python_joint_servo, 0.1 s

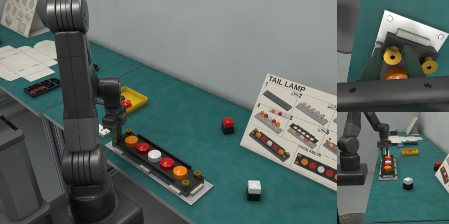R joints -47 25 120 0 35 -67, 313 176 56, 0 0 -100, 92 40 0, 32. Torso joints 410. Base. Camera -335 -735 902, 60 58 -55, 69 -73 -2
arm.servo_j([-0.817, 0.430, 2.095, 0.004, 0.618, -1.169])
arm.gripper.move(0.032)
torso.move(0.410)
base.move(0.000, 0.000, 0.000)

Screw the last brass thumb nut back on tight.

arm.servo_j([-0.818, 0.424, 2.102, -0.001, 0.610, -1.653])
